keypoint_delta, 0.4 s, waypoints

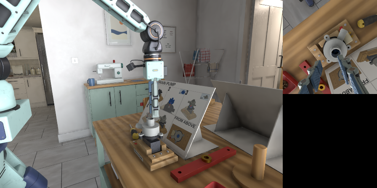R 40 180 575, 0 100 0, -11 0 99, 41. Base. Camera 374, -1 20 98, 100 4 0

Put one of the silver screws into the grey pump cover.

R511501479523500539476500461 B500500500
